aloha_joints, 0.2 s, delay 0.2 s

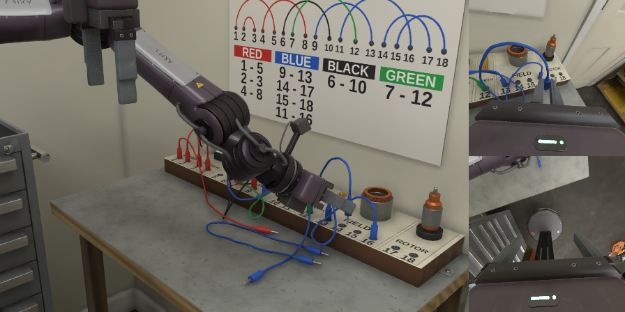R joints 162 25 -113 127 -55 57 -163, 304 -53 379, 0 0 -100, 0 -100 0, 110. L joints 93 2 -127 71 -20 -35 -32, 698 -81 125, 82 -25 -51, -21 -97 14, 11. Torso joints 737. Base. Camera 106 -675 512, 49 80 -34, 85 -52 0
[1.630, 0.028, -2.214, 1.244, -0.344, -0.605, -0.553, 0.10, 2.835, 0.442, -1.975, 2.215, -0.954, 1.001, -2.848, 1.00, 0.737, 0.000, 0.000, 0.000]

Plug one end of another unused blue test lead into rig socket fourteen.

[1.521, 0.183, -2.195, 1.201, -0.115, -0.608, -0.955, 0.00, 2.831, 0.445, -1.971, 2.215, -0.961, 1.000, -2.851, 1.00, 0.737, 0.000, 0.000, 0.000]
